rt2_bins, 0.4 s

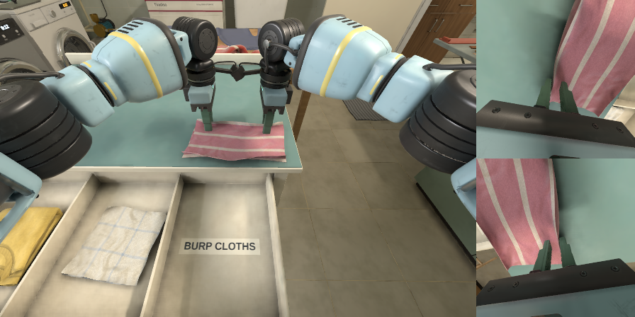R 659 -77 814, -5 4 -100, 100 0 -5, 18. L 671 82 814, -4 -3 -100, -100 1 4, 18. Base. Head 0 48. Camera 238 0 1150, 67 0 -74, 0 -100 0

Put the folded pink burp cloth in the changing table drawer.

0 124 128 127 128 127 128 231 124 128 128 128 128 128 232 128 128 128 128 128
